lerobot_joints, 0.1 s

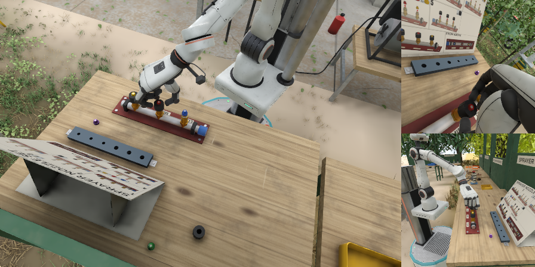R joints 4 -4 120 -44 44 42, 574 -89 88, -2 0 -100, 80 -59 -2, 23, tips 24 35 154, 24 98 156, 9 62 105, -14 57 94, -30 56 83. Torso joints 399. Camera 946 340 767, -47 -29 -83, -64 76 9
{"j1.pos": 3.9, "j2.pos": -4.2, "j3.pos": 120.0, "j4.pos": -43.8, "j5.pos": 43.5, "j6.pos": 42.5, "grip.pos": 17, "thumb_x.pos": 23.7, "thumb_y.pos": 35.4, "thumb_z.pos": 154.2, "index_x.pos": 23.7, "index_y.pos": 97.6, "index_z.pos": 156.3, "middle_x.pos": 9.0, "middle_y.pos": 61.9, "middle_z.pos": 104.9, "ring_x.pos": -14.0, "ring_y.pos": 57.0, "ring_z.pos": 93.6, "little_x.pos": -30.2, "little_y.pos": 55.9, "little_z.pos": 83.3, "t1.pos": 399.2}

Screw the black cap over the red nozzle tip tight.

{"j1.pos": 8.2, "j2.pos": -5.8, "j3.pos": 121.8, "j4.pos": -28.0, "j5.pos": 34.5, "j6.pos": 20.8, "grip.pos": 17, "thumb_x.pos": 23.3, "thumb_y.pos": 34.7, "thumb_z.pos": 154.6, "index_x.pos": 23.8, "index_y.pos": 97.9, "index_z.pos": 157.0, "middle_x.pos": 9.1, "middle_y.pos": 61.9, "middle_z.pos": 105.7, "ring_x.pos": -13.9, "ring_y.pos": 57.1, "ring_z.pos": 93.5, "little_x.pos": -29.7, "little_y.pos": 56.0, "little_z.pos": 84.2, "t1.pos": 399.3}
